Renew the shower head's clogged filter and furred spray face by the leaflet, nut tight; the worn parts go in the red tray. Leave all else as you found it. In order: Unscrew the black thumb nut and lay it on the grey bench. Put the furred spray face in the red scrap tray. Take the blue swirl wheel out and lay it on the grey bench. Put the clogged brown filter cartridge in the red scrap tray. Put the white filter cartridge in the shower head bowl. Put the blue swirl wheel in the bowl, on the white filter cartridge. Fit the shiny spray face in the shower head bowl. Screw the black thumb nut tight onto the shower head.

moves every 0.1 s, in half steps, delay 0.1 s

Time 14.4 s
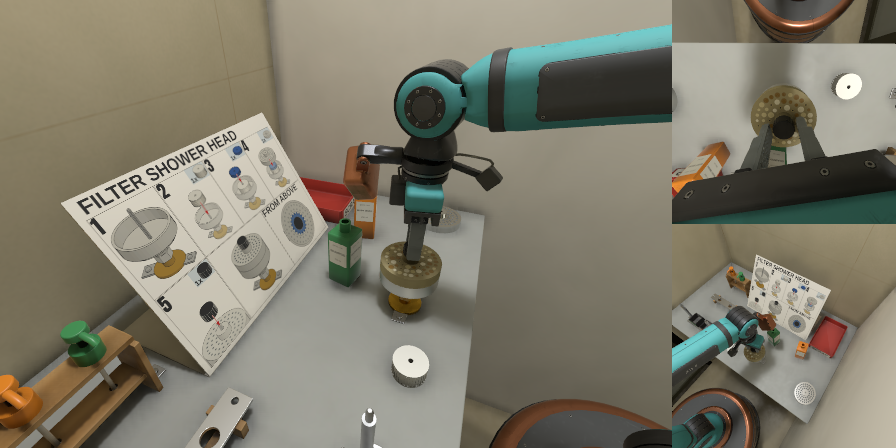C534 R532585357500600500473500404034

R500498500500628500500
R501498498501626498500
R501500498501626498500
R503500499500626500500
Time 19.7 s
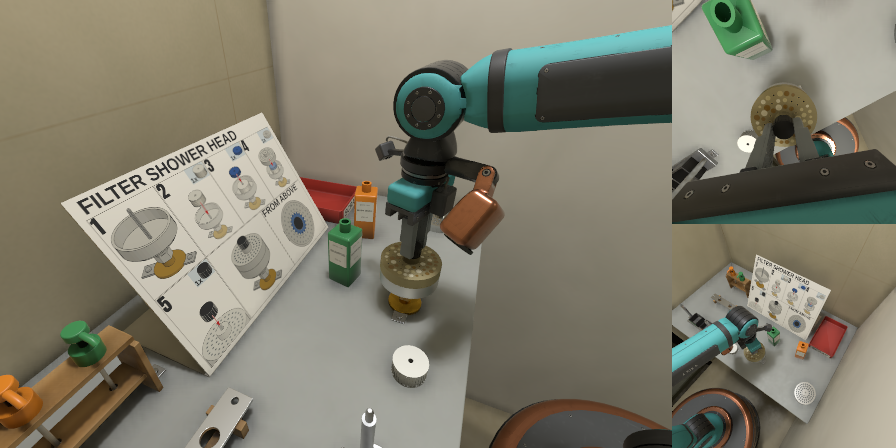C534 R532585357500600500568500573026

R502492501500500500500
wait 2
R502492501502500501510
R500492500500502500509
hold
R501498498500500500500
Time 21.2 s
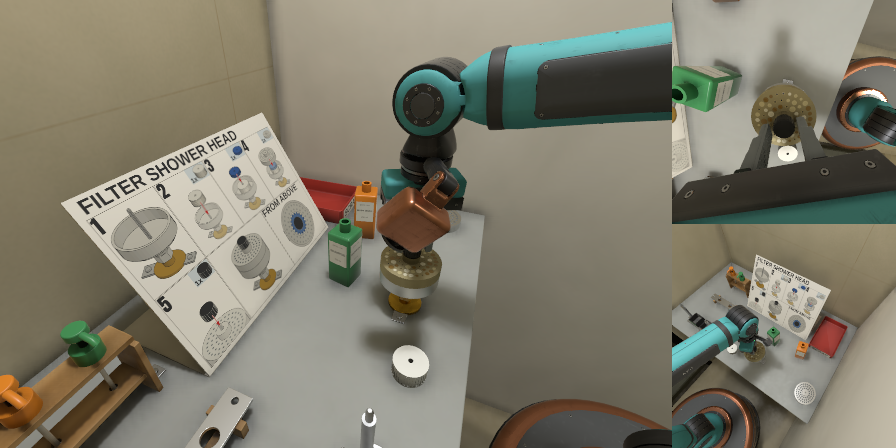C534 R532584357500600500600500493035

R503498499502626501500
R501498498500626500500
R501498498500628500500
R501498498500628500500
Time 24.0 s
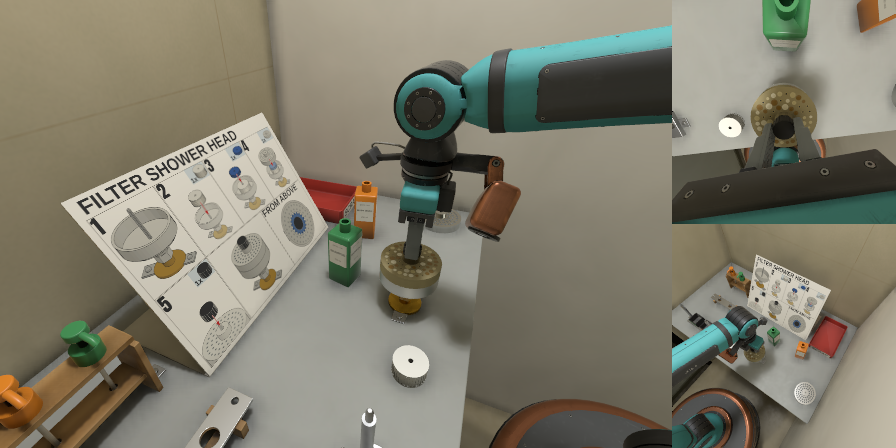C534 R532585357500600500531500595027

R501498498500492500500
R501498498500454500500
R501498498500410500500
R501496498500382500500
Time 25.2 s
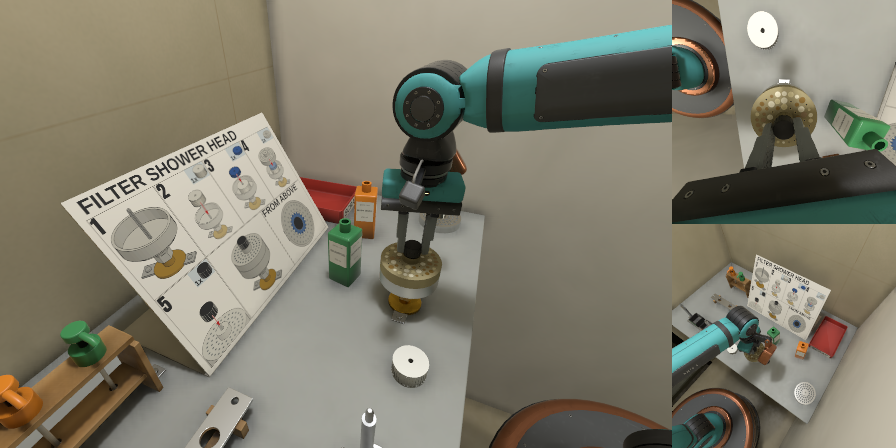C534 R532585357500600500400500505026

R502494497500372500500
R504494498500372500500
R504494498500372500500
R504494498500372500500
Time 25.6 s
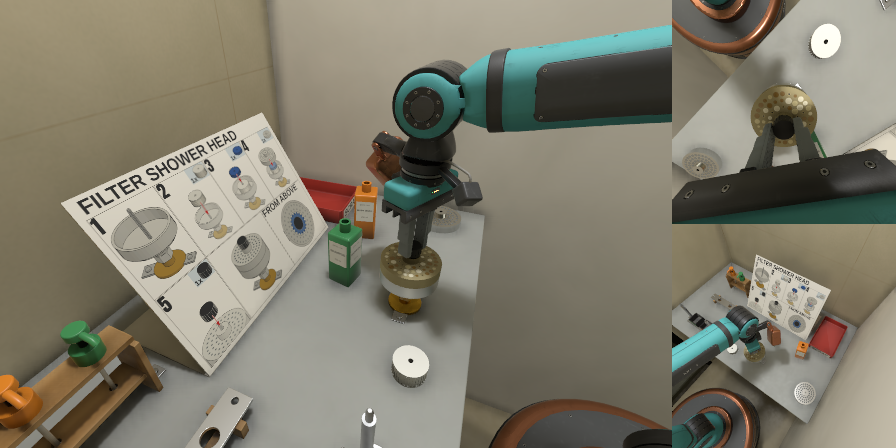C534 R532585357500600500429500429026

R504494498500372500500
R504494498500372500500
R504494498500372500500
R504492498500372500500
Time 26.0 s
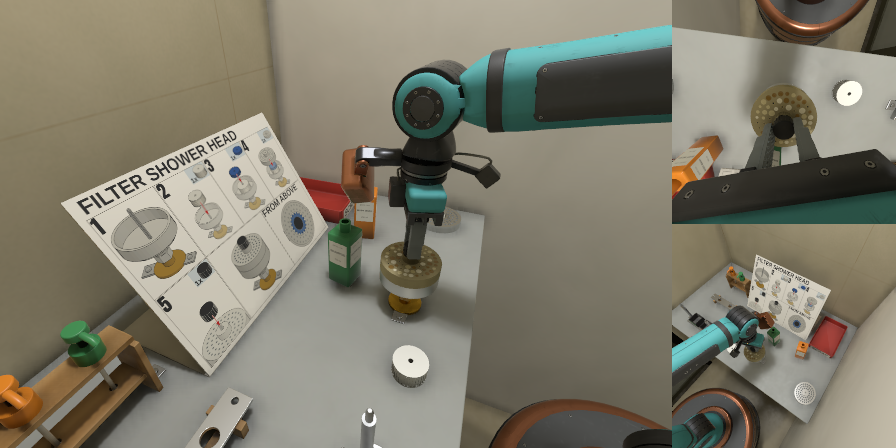C534 R532585357500600500505500400026

R504492498500372500500
R503492499500372500500
R503492499500372500500
R503492499500372500500
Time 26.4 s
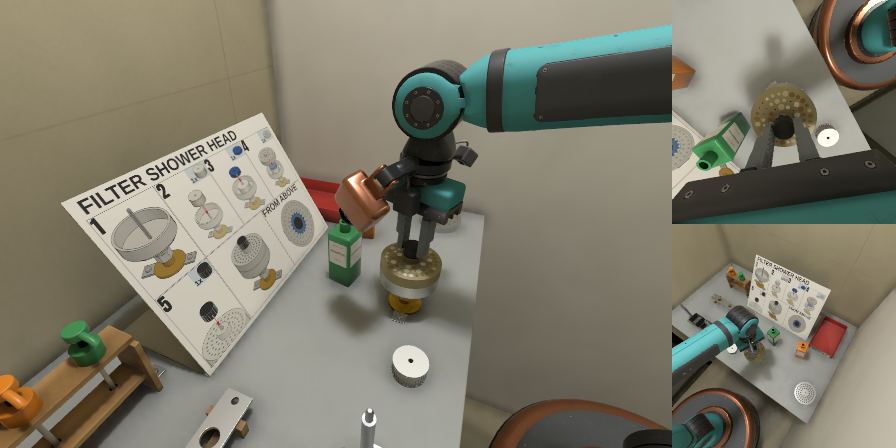C534 R532585357500600500577500437026

R503492499500372500500
R503492499499372502500
R503492499499374502500
R503490499500374500500
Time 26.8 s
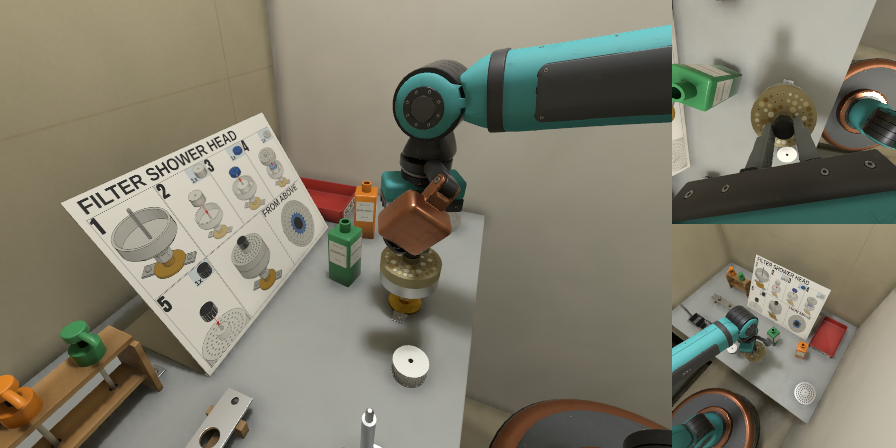C534 R532585357500600500599500515026

R503490499500380500500
R503490499500418500500
hold
hold
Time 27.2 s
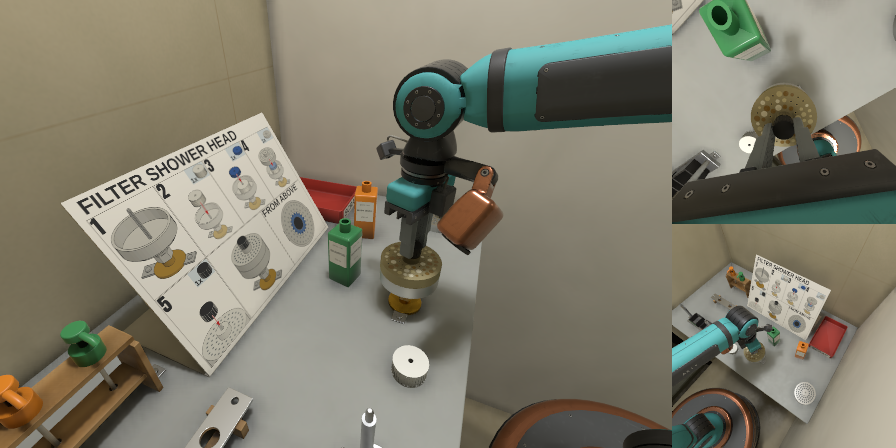C534 R532585357500600500569500573026

hold
R503490499500500500510
R503490499500500500508
hold
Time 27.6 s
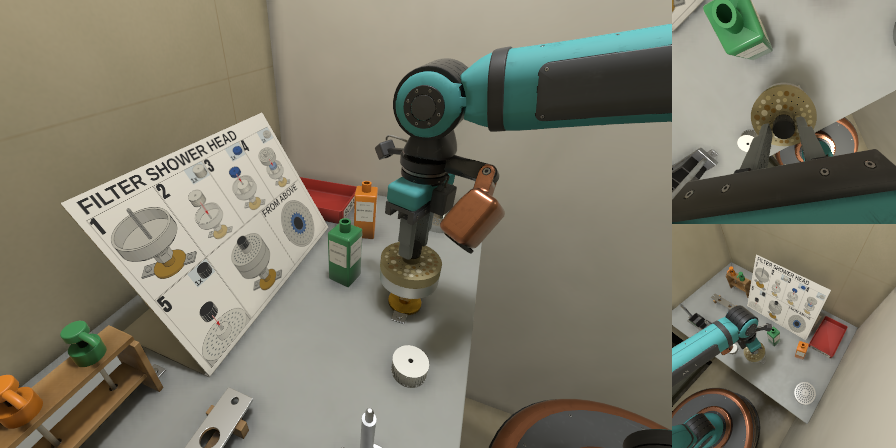C534 R532584357500600500568500573036

R500500500
R500502500500508500500
R501500498500546500500
R501500498500590500500
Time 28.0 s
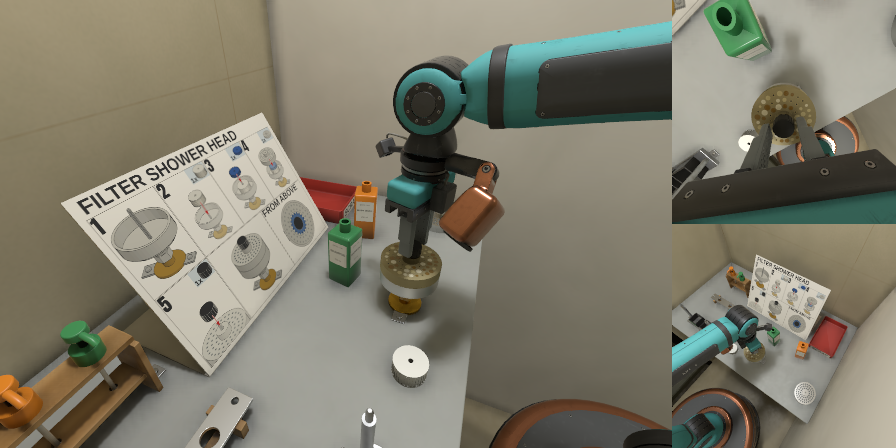C534 R532584357500600500571500571034

R501498498500618500500
R503500499500626500500
R503498499500626500500
R503500499500628500500
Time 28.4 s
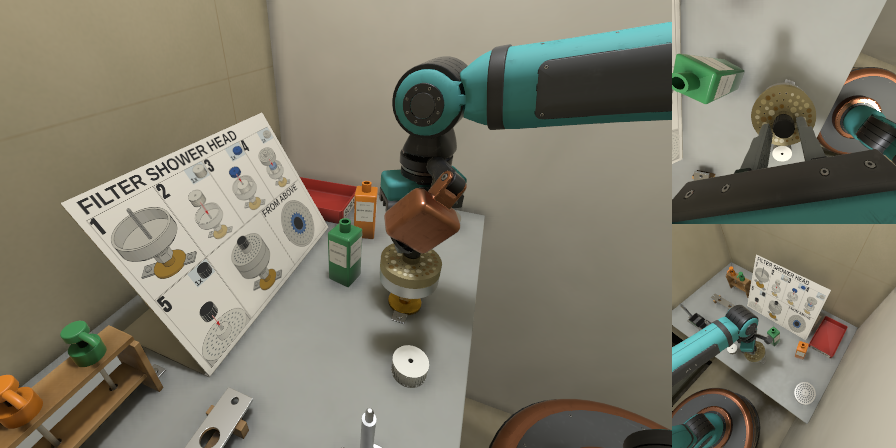C534 R532584357501600500600499504034

R501498498502628501500
R501498498502628501500
R501498498502626501500
R503500499499626502500
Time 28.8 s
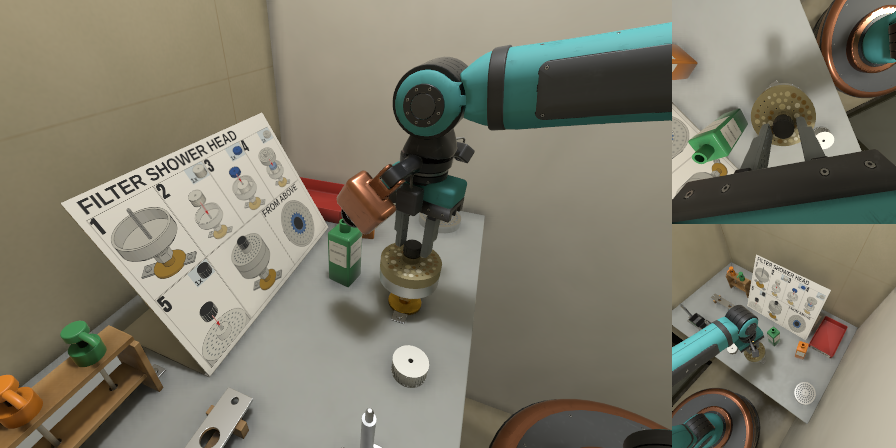C534 R532584357500600500569500428034

R503500499499626502500
R503498499500626500500
R500498500500628500500
R500498500500628500500
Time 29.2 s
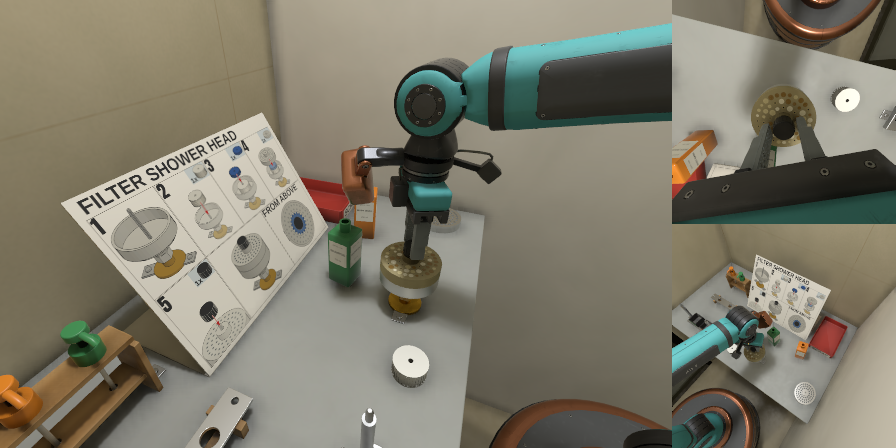C534 R532584357500600499494499400034

R501498498500628500500
R503498499501626498500
R503498499501626498500
R501498498501626498500
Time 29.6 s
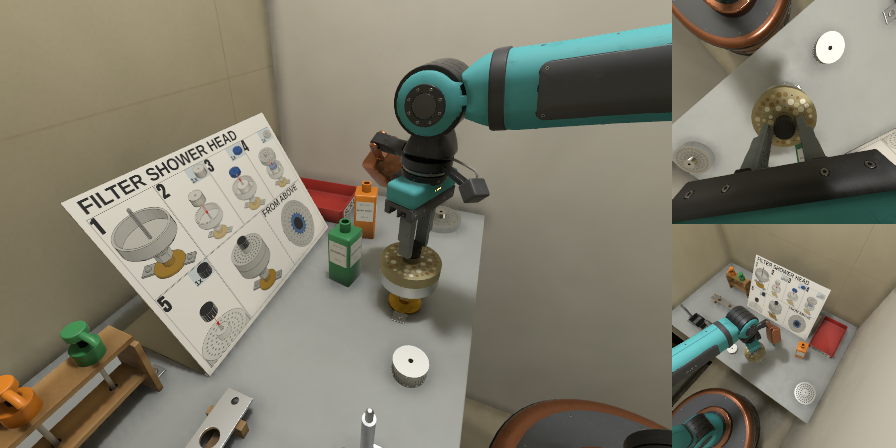C534 R532584357500600499422499438034

R501498498500626500500
R501498498500626500500
R503500499500628500500
R501500498501628498500
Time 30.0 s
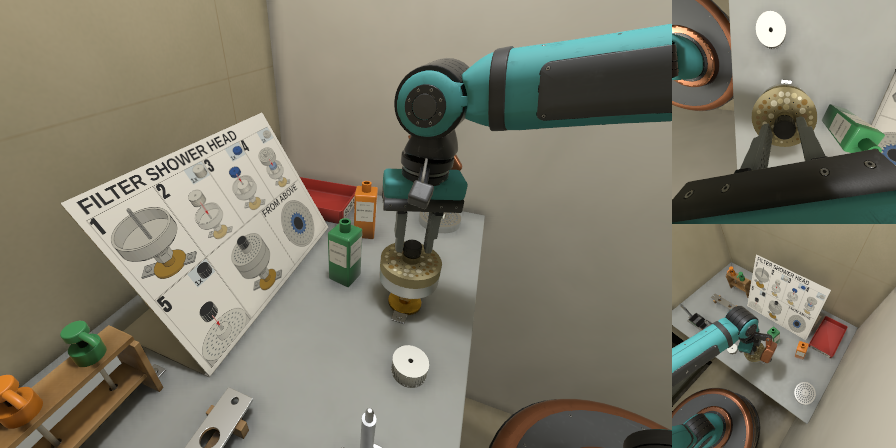C534 R532584357499600500401500516034

R500498500500628500500
R500498500500626500500
R503498499498626499500
R503498499498626499500
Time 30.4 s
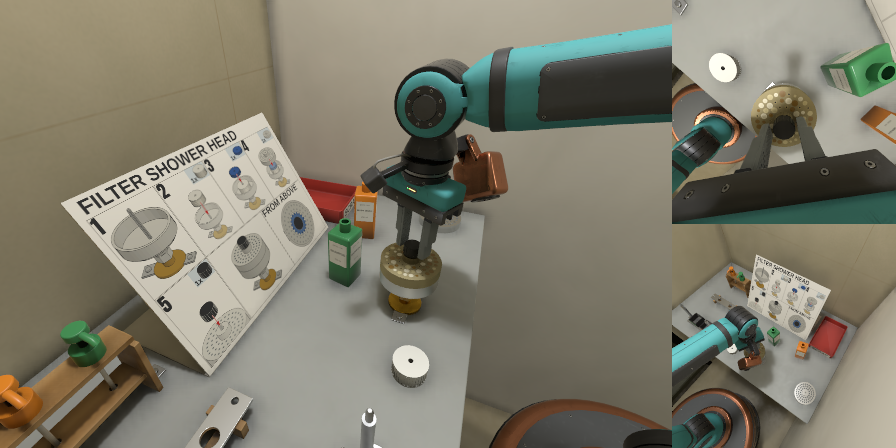C534 R532585357499600500446500584034

R501498498500628500500
R501498498500620500500
R501500498500580500500
R503498499498536499500
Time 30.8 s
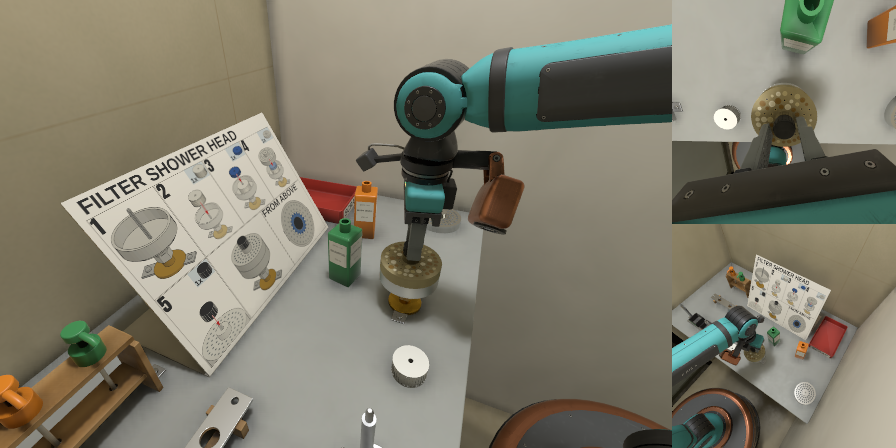C534 R532585357500600500523500597034

hold
R503498499500500500465
hold
hold
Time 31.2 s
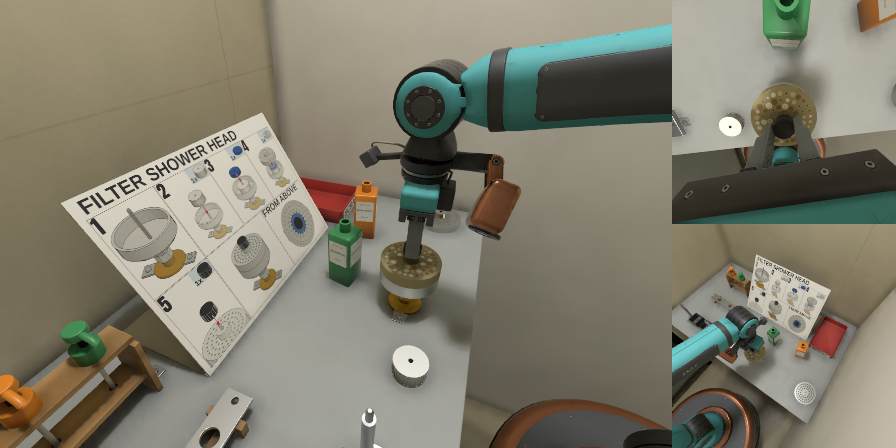C534 R532585357500600500531500595026

hold
R500498500500492500500
R500498500500454500500
R500498500500410500500
R501498498501382503500
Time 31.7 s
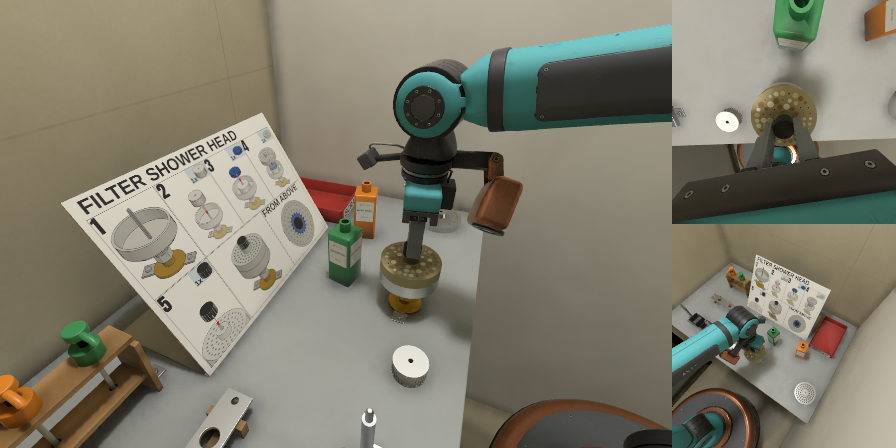C534 R532585357500600500513500599026

R501498498501374503500
R501498498500372500500
R501496498500372500500
R501496498500372500500
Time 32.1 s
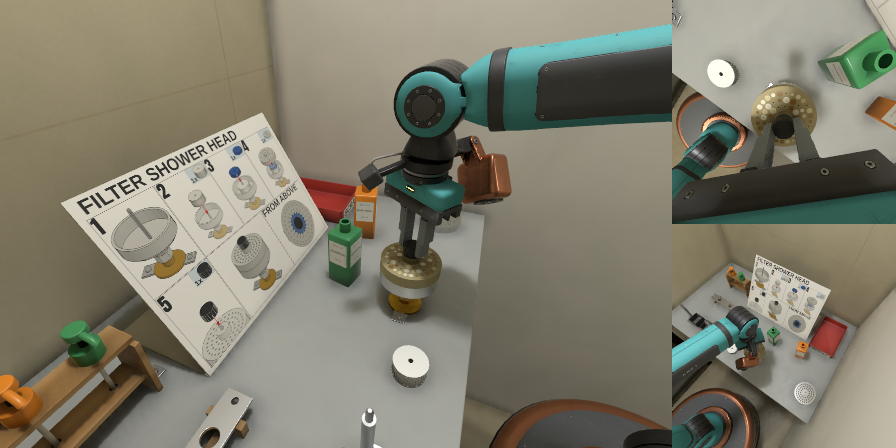C534 R532585357500600500437500578026

R502496497500372500500
R502496497500370500500
R502496497500370500500
R502496497499372502500
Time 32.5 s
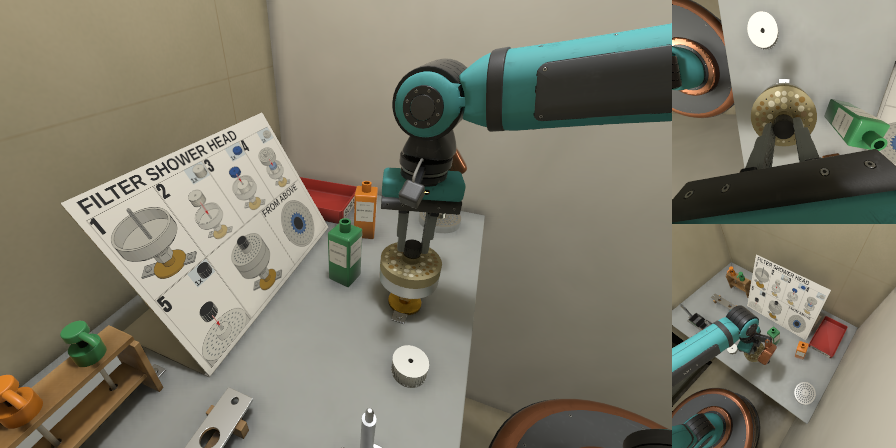C534 R532585357500600500400500505026

R502496497499372502500
R502496497500372500500
R504494498500372500500
R504494498499372502500
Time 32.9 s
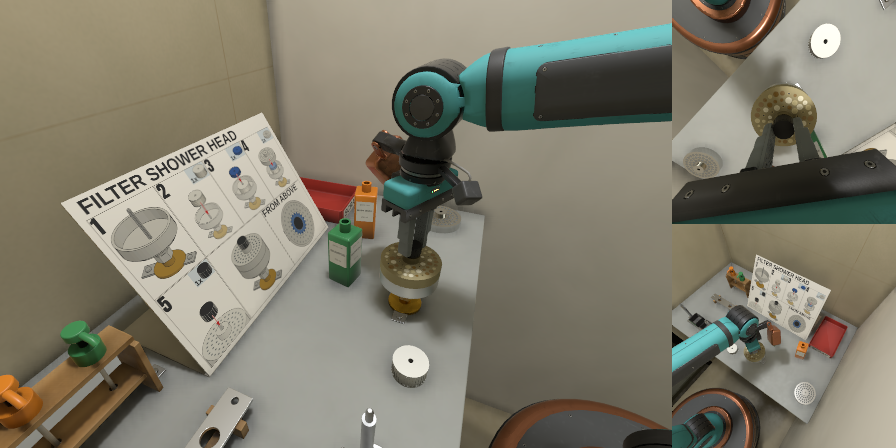C534 R532585357500600500429500430026

R504494498499372502500
R504494498500370500500
R504494498500370500500
R505494499500372500500
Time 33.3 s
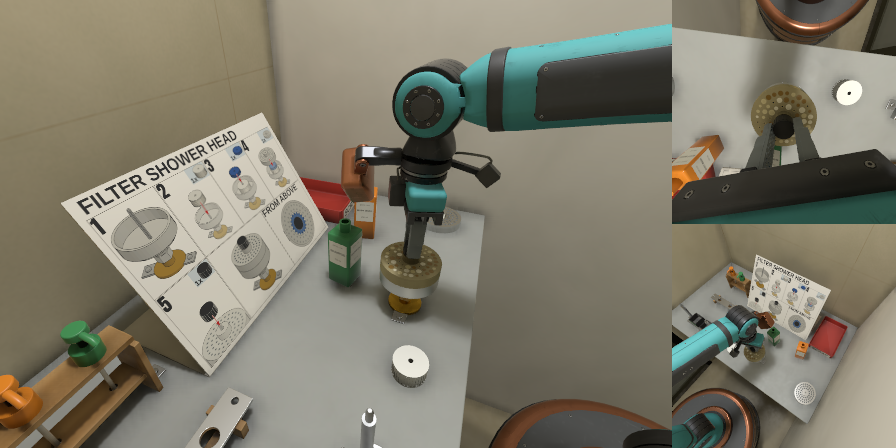C534 R532584357500600500505500400026

R505494499500372500500
R505494499500372500500
R504492500500372500500
R504492500500372500500
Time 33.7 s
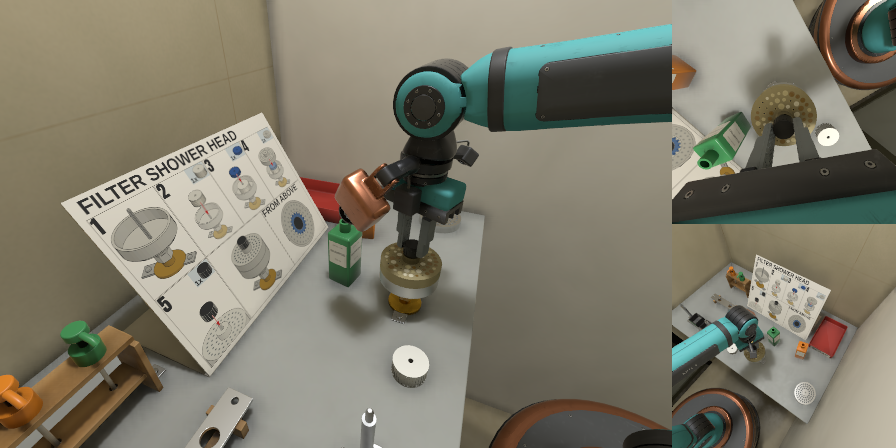C534 R532584357500600500577500436026

R504492500500372500500
R504492500500372500500
R503492499500372500500
R502492501500370500500
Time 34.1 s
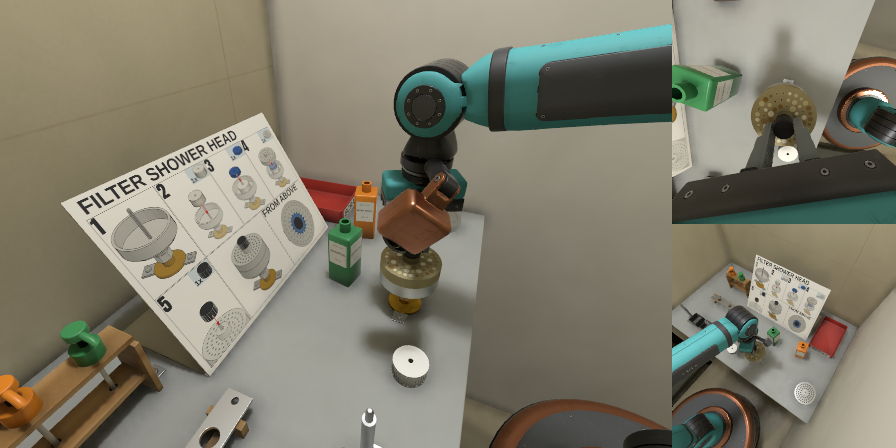C534 R532584357500600500599500514026

R502492501500378500500
R502492501500418500500
hold
hold
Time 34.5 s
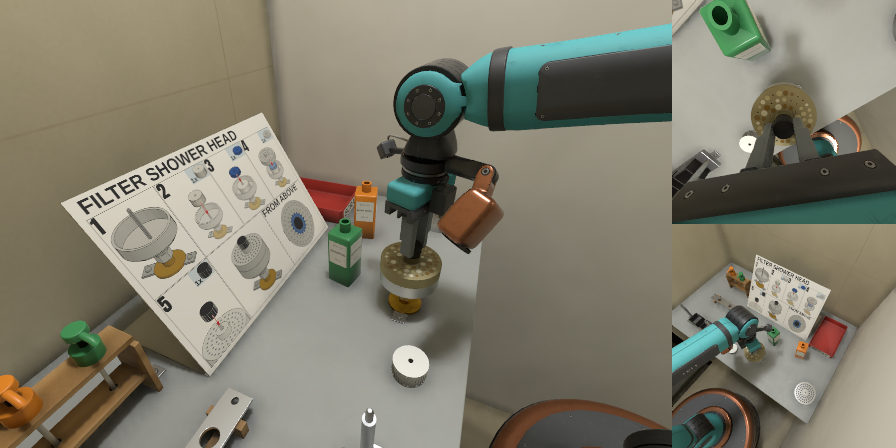C534 R532584357500600500569500573026

hold
R502492501502500501510
R502492501502500501509
hold
